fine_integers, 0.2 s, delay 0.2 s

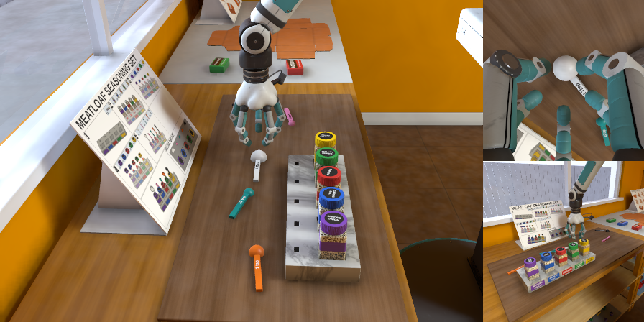R 654 65 78, 0 0 -100, 1 100 0, 56, tips 0 -36 147, 34 -11 147, 21 29 146, -21 29 147, -34 -11 146. Base. Camera 571 1114 660, 10 -84 -53, -99 -9 -4
65435,6455,7766,156,31405,10,5570,0,-3577,14652,3390,-1097,14677,2098,2902,14636,-2095,2924,14676,-3362,-1109,14612,0,0,0

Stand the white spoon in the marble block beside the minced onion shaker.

65311,7001,3304,19,31420,-6,5531,0,-3531,14647,3407,-1075,14681,2113,2868,14638,-2017,2940,14684,-3375,-1119,14610,9,18,1
